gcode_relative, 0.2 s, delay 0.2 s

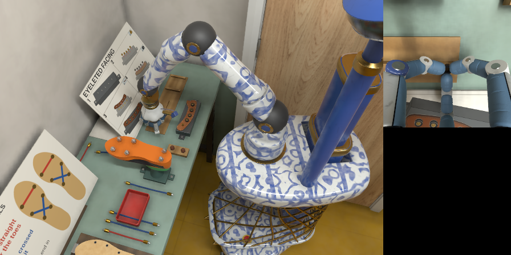R 454 -189 16, 0 0 -100, 77 64 0, 10, tips 0 -12 133, 11 6 133, -12 6 133. Base. Camera 328 662 1178, -1 -58 -81, -100 7 -3

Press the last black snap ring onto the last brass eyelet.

G91 G1 X-27.9 Y3.2 Z15.8 A0.0 B0.0 C-4.3 S0.0
